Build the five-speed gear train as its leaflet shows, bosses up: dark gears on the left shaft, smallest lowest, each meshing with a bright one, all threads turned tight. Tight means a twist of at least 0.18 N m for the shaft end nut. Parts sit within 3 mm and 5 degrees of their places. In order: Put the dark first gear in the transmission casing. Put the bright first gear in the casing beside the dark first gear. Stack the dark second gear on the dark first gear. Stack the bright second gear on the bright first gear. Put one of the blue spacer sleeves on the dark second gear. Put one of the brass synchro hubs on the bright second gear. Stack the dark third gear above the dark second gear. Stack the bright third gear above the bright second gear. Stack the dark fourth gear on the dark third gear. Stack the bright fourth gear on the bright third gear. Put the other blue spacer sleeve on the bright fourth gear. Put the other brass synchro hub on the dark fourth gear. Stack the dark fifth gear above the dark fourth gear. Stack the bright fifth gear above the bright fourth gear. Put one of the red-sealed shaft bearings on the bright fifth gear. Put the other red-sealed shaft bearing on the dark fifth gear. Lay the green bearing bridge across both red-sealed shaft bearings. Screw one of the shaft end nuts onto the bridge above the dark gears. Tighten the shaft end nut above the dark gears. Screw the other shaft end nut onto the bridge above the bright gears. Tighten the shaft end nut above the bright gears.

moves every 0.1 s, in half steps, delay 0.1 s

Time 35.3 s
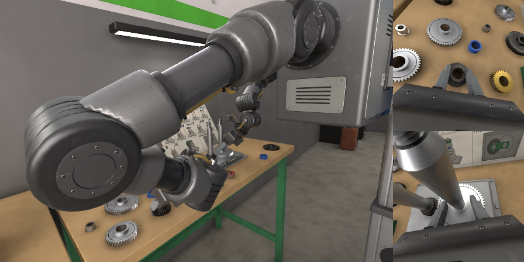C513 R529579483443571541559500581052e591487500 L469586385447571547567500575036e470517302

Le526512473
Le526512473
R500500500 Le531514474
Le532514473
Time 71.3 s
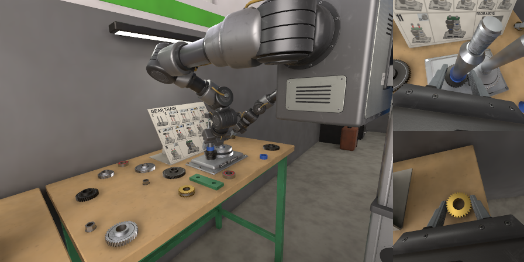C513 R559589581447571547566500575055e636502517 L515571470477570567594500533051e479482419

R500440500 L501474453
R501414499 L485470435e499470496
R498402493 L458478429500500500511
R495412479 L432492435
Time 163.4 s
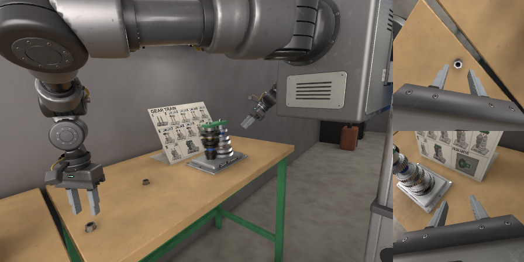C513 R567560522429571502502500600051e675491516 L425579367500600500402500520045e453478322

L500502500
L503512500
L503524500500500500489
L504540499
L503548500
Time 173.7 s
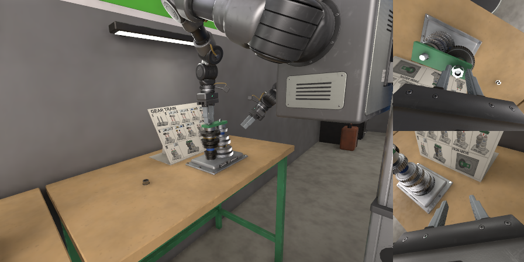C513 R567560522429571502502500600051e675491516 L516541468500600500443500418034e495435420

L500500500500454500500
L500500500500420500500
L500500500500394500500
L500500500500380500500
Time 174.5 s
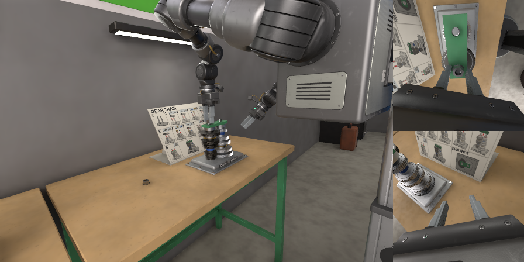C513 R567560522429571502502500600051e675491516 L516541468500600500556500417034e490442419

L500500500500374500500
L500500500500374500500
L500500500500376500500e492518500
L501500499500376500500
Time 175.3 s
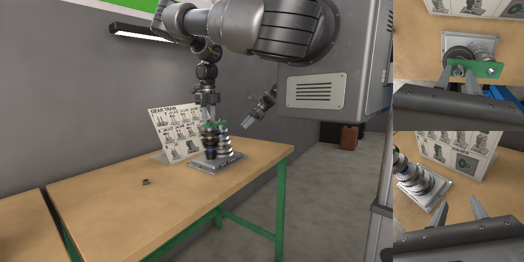C513 R567560522429571502502500600051e675491516 L516541468500600500575500566034e485450419

L501500499499374499500
L500498500500376500500e504494501
L500500500500374500500e500500500
L500500500500374500500e500502500
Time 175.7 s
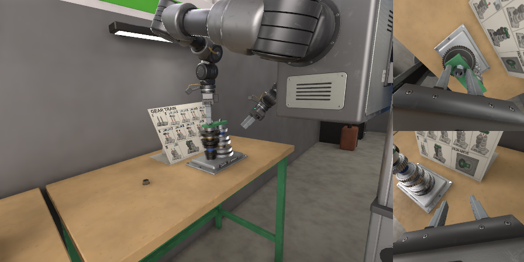C513 R567560522429571502502500600051e675491516 L516541468500600500500500600034e485451419

L501502499499376499500e500500500
L499500499500376500500
L500498500500376500500e504494501
L500500500500384500500
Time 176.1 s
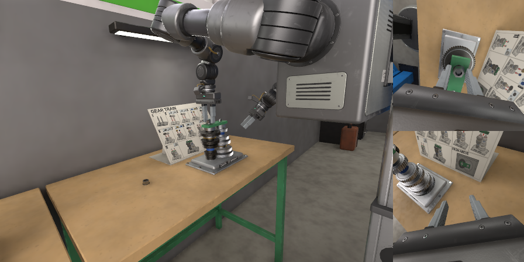C513 R567560522429571502502500600051e675491516 L516541468500600500425500566034e485451419

L500500500500400500500e496506499
L499500499500428500466
L499500499500462500500
hold
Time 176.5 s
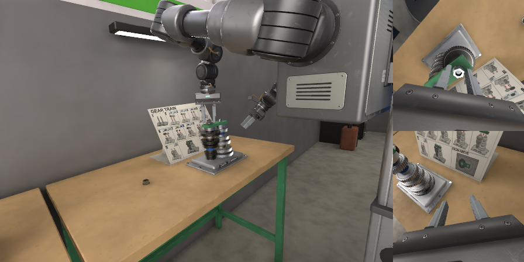C513 R567560522429571502502500600051e675491516 L516541468500600500401500511034e485452419

hold
hold
hold
L500500500500518500500
L500500500500548500500
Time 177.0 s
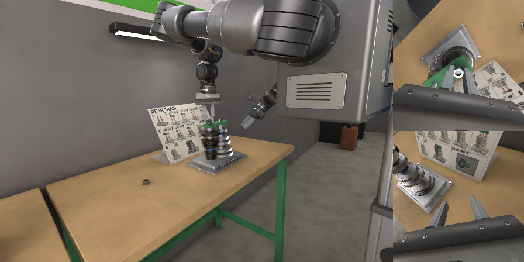C513 R567560522429571502502500600051e675491516 L516541468500600500400500509021e485452419

L500500500500582500500e508480500
L500500500500608500500
L500500500500622500500
L500500500500628500500e514474500
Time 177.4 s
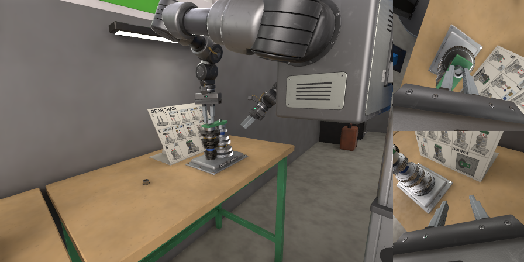C513 R567560522429571502502499600051e675491516 L516541468500600500416500554021e486449419

L503500500500628500500
L503500500500628500500
L501500499500628500500e517472500
L501500499500628500500
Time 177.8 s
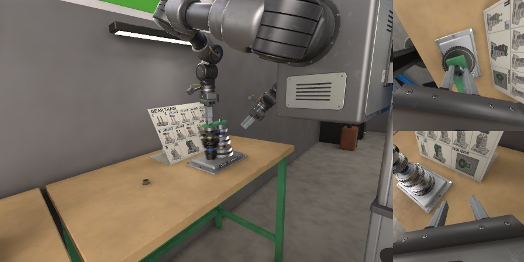C513 R567560522429571502502500600051e675491516 L515541468500600500486500599021e489444419

L501500499500628500500
L503500497500628500500
L503500497500628500500
L503500497500628500500e510488501
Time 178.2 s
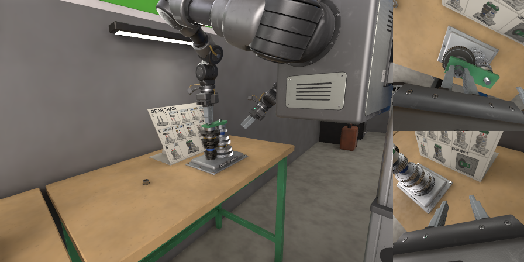C513 R567560522429571502502500600051e675491516 L515541469500600500567500574021e492440419

L501500496500628500500e503496500
L501500496500628500500e500500500
L500500497500628500500e497504500
L500500497500628500500
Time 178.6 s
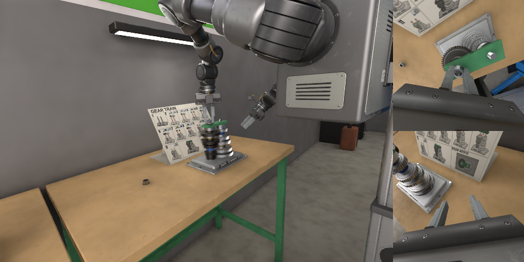C513 R567560522429571502502500600051e675491516 L516541469500600500600500497021e493438420

L500500497500628500500e497502500
L500500497500628500500
L500500497500628500500e496504499
L499500496500628500500
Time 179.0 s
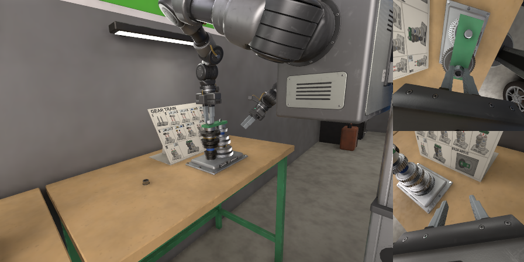C513 R567560522429571502502500600051e675491516 L516541469500600500562500421021e493438420

L499500499500628500500e494504497
L499500499500628500500
L499500499500618500500
L499500499500602500500
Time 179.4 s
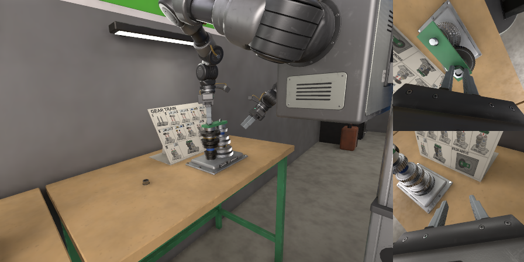C513 R567560522429571502502500600051e675491516 L516542468500600500479500402021e494438420

L499500499500574500500
L499500499500538500500
hold
L499500499500502500500
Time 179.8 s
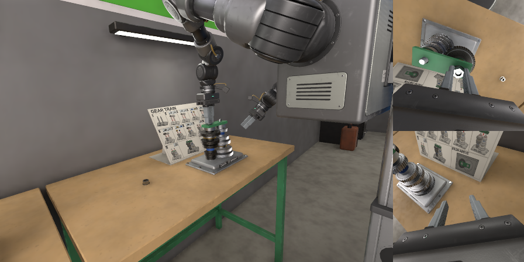C513 R567560522429571502502500600051e675491516 L516542468500600500433500425021e496435420

hold
hold
L499500499500500500513
hold
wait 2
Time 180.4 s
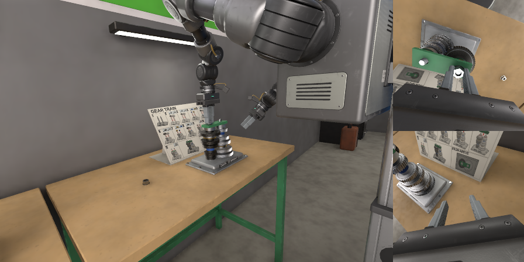C513 R567560522429571502502500600051e675491516 L516542468500600500433500426023e496435420

L500498500500494500500
L501498501500468500500
L501500501500438500500
L500500500500408500500
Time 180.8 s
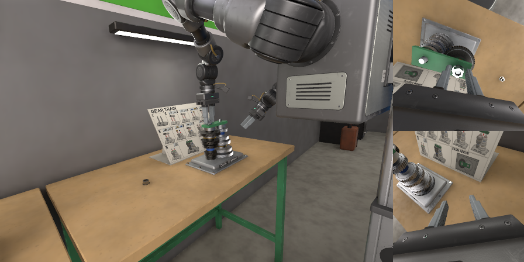C513 R567560522429571502502500600051e675491516 L516541468500600500439500421034e496435420

L499500499500388500500
L499500499500378500500
L500502500500374500500
L500500500501374501500
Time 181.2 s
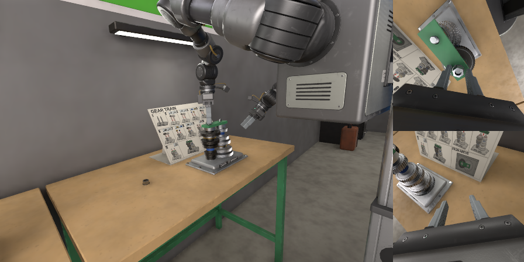C513 R567560522429571502502500600051e675491516 L516541468500600500504500400034e492440419

L500500500500374500500
L500500500500376500500
L500500500500376500500e489520500
L501500499500376500500
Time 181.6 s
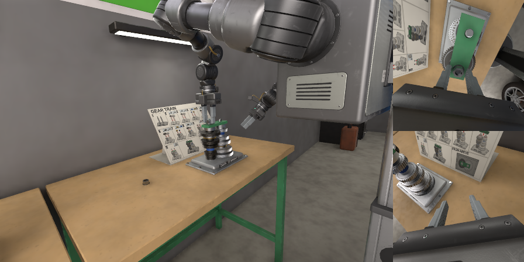C513 R567560522429571502502500600051e675491516 L516541468500600500578500438034e488445419

L501500499500376500500
L501500499500374500500
L500500500500374500500e492518500
L499500501500376500500e501500501
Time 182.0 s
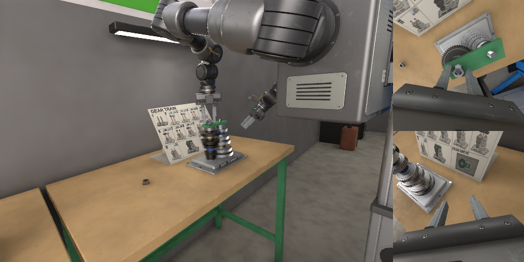C513 R567560522429571502502500600051e675491516 L516542468500600500598500518034e485450419

L500500500500376500500
L501498499500376500500e501500501
L501500499500376500500e500500500
L500500500500376500500e503496500
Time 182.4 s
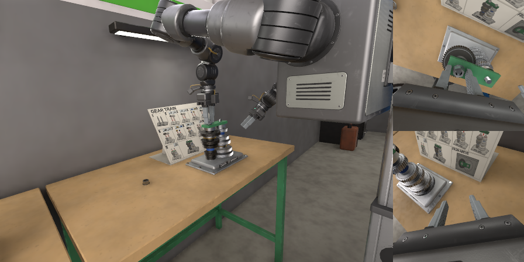C513 R567560522429571502502500600051e675491516 L516542468500600500552500585034e485451419

L500500500500374500500e500500500
L499500499500374500500e500500500
L500500500500374500500e504494501
L500500500499376499500
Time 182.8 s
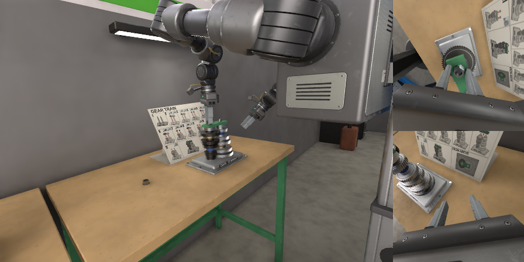C513 R567560522429571502502500600051e675491516 L516541468500600500470500595034e485451419

L500498500500378500500e501494499
L499500499500390500500
L500500500500412500466e499500499
L501500499500446500500
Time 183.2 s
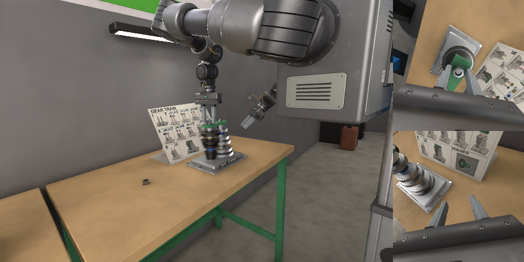C513 R567560522429571502502500600051e675491516 L516541468499600500410499544034e486450419

hold
hold
L500500500500506500500
L500500500500532500500
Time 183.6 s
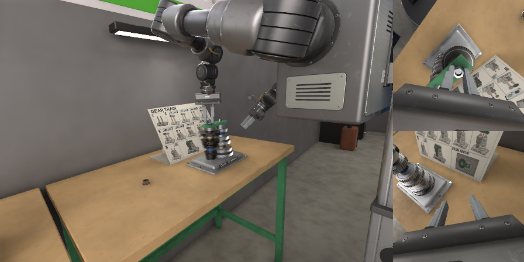C513 R567560522429571502502500600051e675491516 L516542468500600500402500521021e485451420

L500500500500564500500
L500500500500594500500
L500500500500614500500e510476498
L501500499500624500500
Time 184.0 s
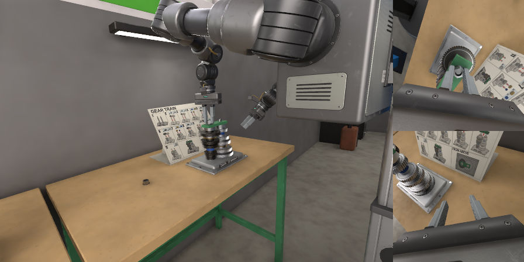C513 R567560522429571502502499600051e675491516 L516542468500600500417500555021e486450420

L501500499500626500500
L501500499500626500500e517470500
L501500499500624500500
L501500499500624500500
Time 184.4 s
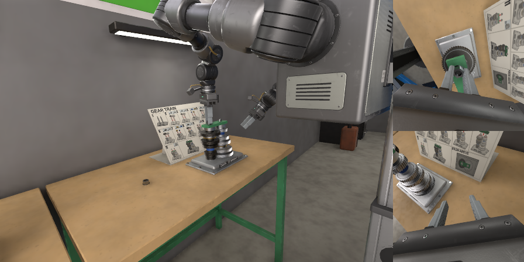C513 R567560522429571502502500600051e675491516 L516542468500600500486500599021e489444419

L501500499500626500500
L501500499500626500500e521474501
L501500499500626500500
L501500499500626500500e508488500
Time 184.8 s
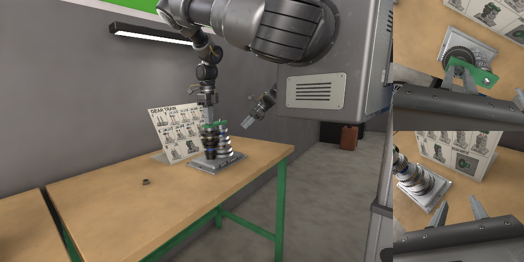C513 R567560522429571502502500600051e675491516 L516542469500600500565500576021e492440420

L500500497500626500500e497502500
L500500497500626500500e497504500
L500500497500624500500e497504500
L500500497500624500500e500500500
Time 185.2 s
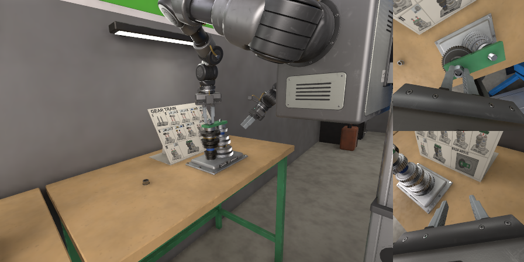C513 R567560522429571502502500600051e675491516 L516542469500600500600500501021e493438420

L500500497500626500500e499502501
L500500497500626500500e501498501
L500500497500626500500e499500499
L500500497500624500500e501498499
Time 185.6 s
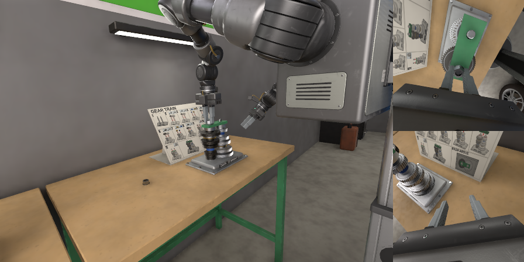C513 R567560522429571502502500600051e675491516 L516542469500600500567500425021e493438420

L499500499500624500500e499502499
L499500499500624500500e500498500
L499500499500624500500
L499500499500610500500
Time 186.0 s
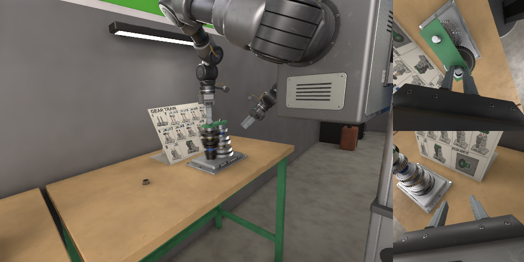C513 R567560522429571502502500600051e675491516 L516542468500600500489500401021e493438420

L499500499500590500500
L499500499500554500500
L499500499500524500500
hold
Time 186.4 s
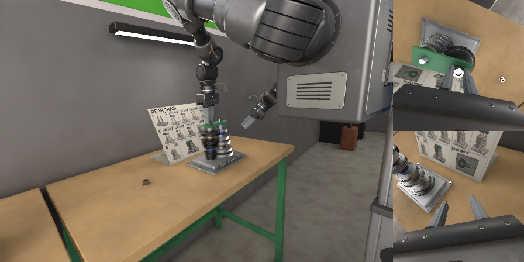C513 R567560522429571502502500600051e675491516 L516542468500600500433500425021e496435420

hold
L499500499500498500513
hold
hold
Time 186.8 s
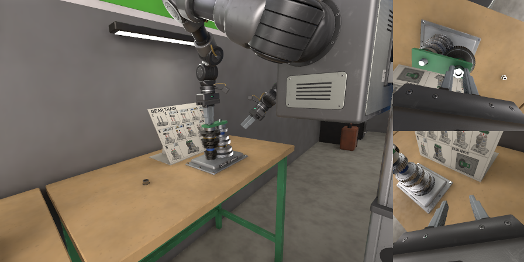C513 R567560522429571502502500600051e675491516 L516542468500600500432500427023e496435420

hold
L501498501500496500500
L501498501500470500500
L500500500500438500500
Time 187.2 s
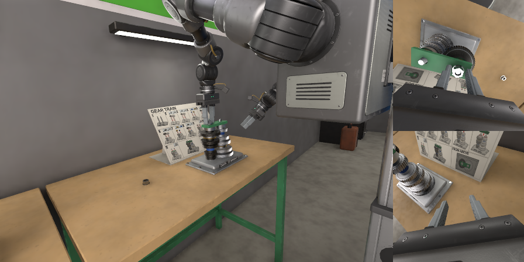C513 R567560522429571502502500600051e675491516 L516542468500600500434500425034e496435420

L500500500500406500500
L500500500500386500500
L499500499501378501500
L500500500501376501500
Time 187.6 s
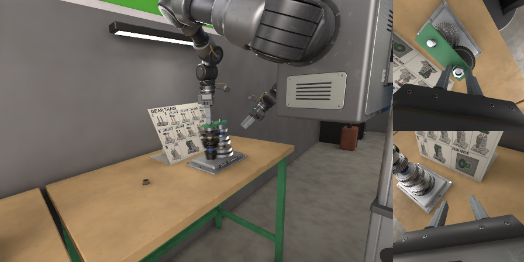C513 R567560522429571502502500600051e675491516 L516542468500600499493500400034e493439420

L501500499500376500500
L500500500500374500500e484522499
L500500500500376500500
L500500500500376500500
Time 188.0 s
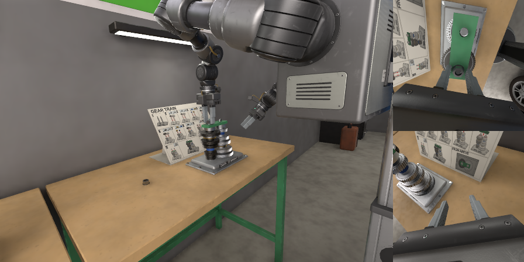C513 R567560522429571502502500600051e675491516 L516542468500600500570500429034e489444420

L501500499500376500500
L499500499500376500500
L500500500500376500500e490520499
L500500500500376500500
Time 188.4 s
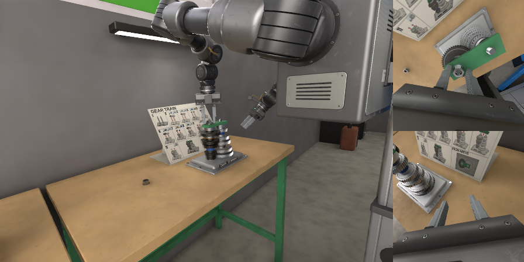C513 R567560522429571502502500600051e675491516 L516542468500600500600500505034e486449419

L500500500500374500500e500502500
L500500500500374500500
L500498500500376500500e504494501
L500500497500374500500e501500501
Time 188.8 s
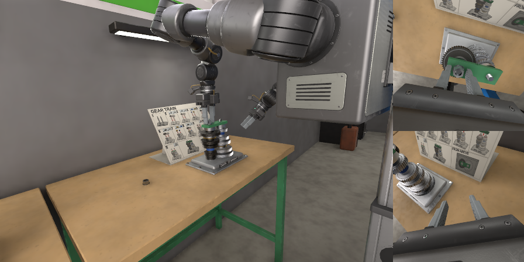C513 R567560522429571502502500600051e675491516 L516542468500600500562500578034e485451419

L500500500500374500500e500498500
L501502499500376500500e501500501
L500500500500374500500
L500498500500374500500e501500501
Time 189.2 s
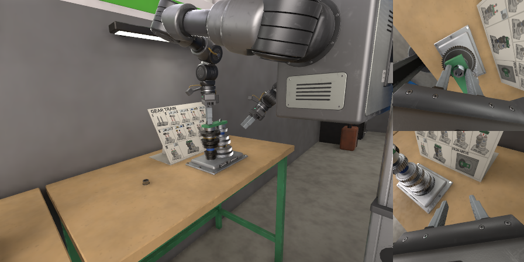C513 R567560522429571502502500600051e675491516 L516542468500600500482500598034e485451419

L500500500499376499500e500500500
L500498500500380500500e503494500
L501500499500392500500e503494500
L500500500500410500466
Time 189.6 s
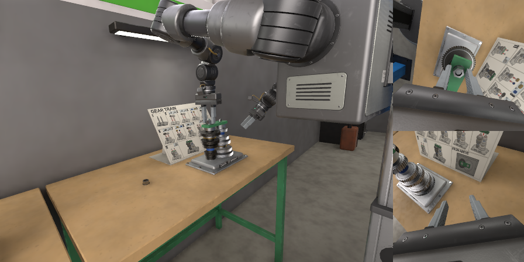C513 R567560522429571502502500600051e675491516 L516542468500600500415500553034e485451420

L499500499500446500500
L499500499
L500500500500496500500
L500500500500504500500
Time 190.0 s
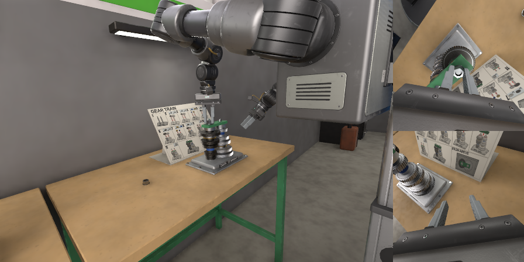C513 R567560522429571502502500600051e675491516 L516542468500600500403500523021e485451420

L500500500500530500500
L500500500500564500500
L500500500500594500500e511476500
L500500500500614500500
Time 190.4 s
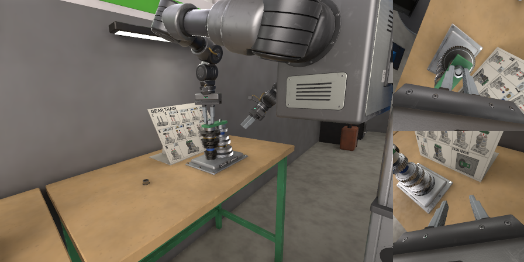C513 R567560522429571502502500600051e675491516 L516542468500600500413500548021e485451420

L501500499500622500500
L501500499500624500500
L501500499500624500500e516474501
L501500499500626500500
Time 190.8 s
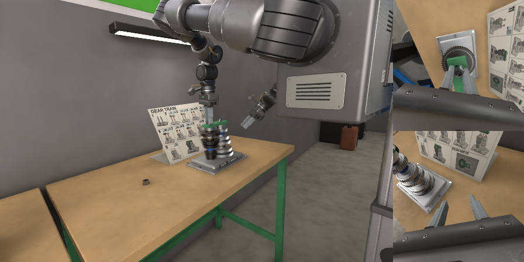C513 R567560522429571502502500600051e675491516 L516542468500600500476500597021e488446419

L501500499500626500500
L501500499500626500500e521474501
L501500499500624500500
L501500499500624500500e513484501
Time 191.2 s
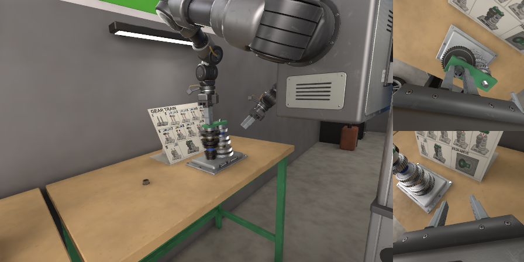C513 R567560522429571502502500600051e675491516 L516542468500600500557500582021e491441420

L501500499500626500500
L500500497500626500500e501498501
L500500497500626500500e500500500
L500500497500624500500e497504500
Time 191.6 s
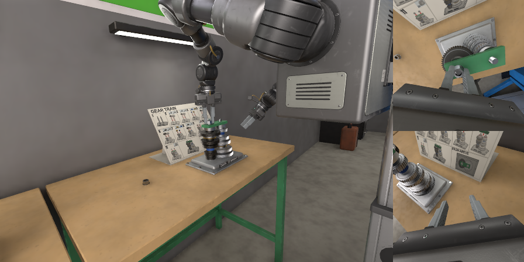C513 R567560522429571502502500600051e675491516 L516542469500600500599500511021e493438420

L500500497500624500500e500500500
L500500497500624500500e499502499
L500500497500626500500e499500499
L500500497500626500500e496504499
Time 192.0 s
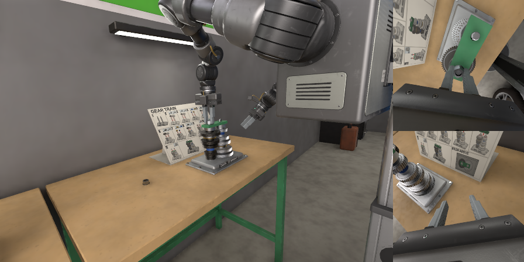C513 R567560522429571502502500600051e675491516 L516542468500600500574500433021e493438420

L500500497500624500500
L500500497500624500500e497502500
L499500499500626500500
L499500499500622500500
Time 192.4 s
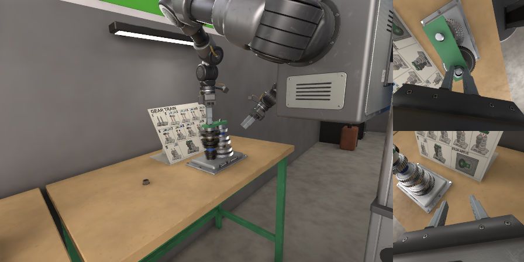C513 R567560522429571502502500600051e675491516 L516542468500600500499500400021e493438420

L499500499500610500500
L499500499500590500500
L499500499500554500500
hold
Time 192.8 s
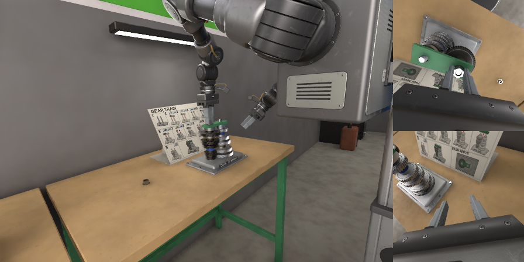C513 R567560522429571502502500600051e675491516 L516542468500600500435500424021e496436420

hold
hold
L499500499500500500513
hold
hold
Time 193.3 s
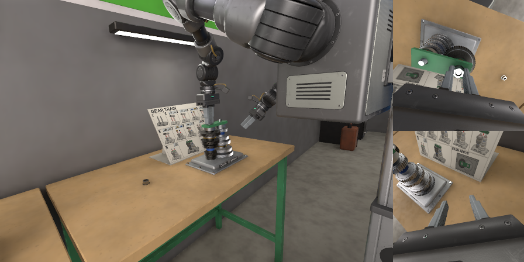C513 R567560522429571502502500600051e675491516 L516542468500600500432500427022e496435420

hold
L501498501500484500500
L501498501500454500500
L500500500500420500500
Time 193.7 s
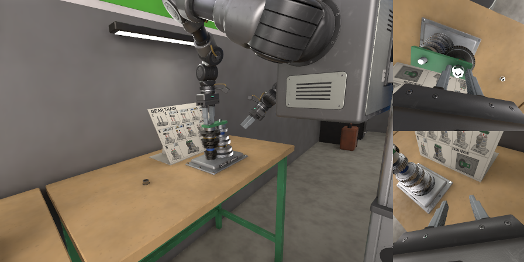C513 R567560522429571502502500600051e675491516 L516542468500600500437500422034e496435420

L499500499500394500500
L500500500501380499500
L500500500501376499500
L501500499500376500500
